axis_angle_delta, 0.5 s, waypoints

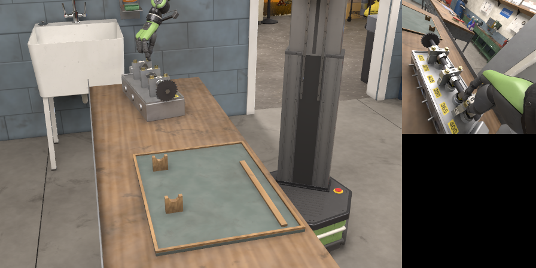R 385 -616 1018, 1 0 -100, 95 -31 0, 0, tips 6 39 124, 25 56 125, 7 45 70, -11 41 61. Base. Camera 2096 212 1562, -85 -30 -43, -33 94 -1

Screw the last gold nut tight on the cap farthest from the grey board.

position: 0.0 0.0 0.0; thumb: 1.0 0.6 -0.1; index: -0.5 -0.5 -0.2; middle: 0.0 0.0 -0.1; ring: 0.0 0.0 0.0
base: 0.0 0.0 0.0
